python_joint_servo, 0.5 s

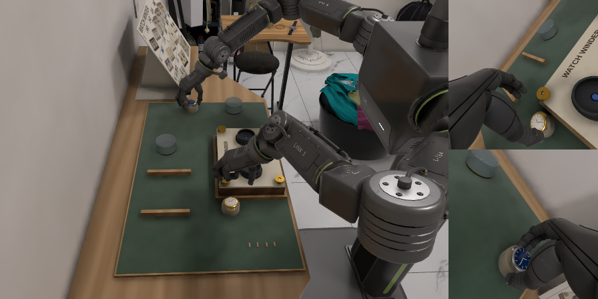R joints 98 58 -122 89 84 -28 17, 589 -317 854, 1 0 -100, 94 33 0, 39, tips 13 12 105, 20 64 105, 5 63 105, -8 34 55, -18 33 50. L joints 102 47 -112 127 52 -60 75, 472 105 926, -1 0 -100, -95 30 0, 59, tips 12 -3 105, 20 -75 105, 5 -75 105, -8 -33 53, -18 -33 48. Torso joints 685. Base. Camera 552 685 1539, -6 -74 -67, -100 6 3
right.servo_j([1.708, 1.021, -2.135, 1.550, 1.458, -0.489, 0.296])
right.gripper.move(0.039)
right.move_thumb(0.013, 0.012, 0.105)
right.move_index(0.020, 0.064, 0.105)
right.move_middle(0.005, 0.063, 0.105)
right.move_ring(-0.008, 0.034, 0.055)
right.move_little(-0.018, 0.033, 0.050)
left.servo_j([1.774, 0.822, -1.948, 2.210, 0.904, -1.051, 1.316])
left.gripper.move(0.059)
left.move_thumb(0.012, -0.003, 0.105)
left.move_index(0.020, -0.075, 0.105)
left.move_middle(0.005, -0.075, 0.105)
left.move_ring(-0.008, -0.033, 0.053)
left.move_little(-0.018, -0.033, 0.048)
torso.move(0.685)
base.move(0.000, 0.000, 0.000)

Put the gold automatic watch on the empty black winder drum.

right.servo_j([1.709, 1.022, -2.136, 1.553, 1.455, -0.489, 0.298])
right.gripper.move(0.024)
right.move_thumb(0.013, 0.018, 0.104)
right.move_index(0.020, 0.061, 0.105)
right.move_middle(0.005, 0.060, 0.104)
right.move_ring(-0.008, 0.035, 0.050)
right.move_little(-0.017, 0.033, 0.046)
left.servo_j([1.650, 0.826, -1.975, 2.155, 0.738, -1.068, 1.437])
left.gripper.move(0.060)
left.move_index(0.020, -0.074, 0.105)
left.move_ring(-0.008, -0.033, 0.054)
left.move_little(-0.017, -0.032, 0.049)
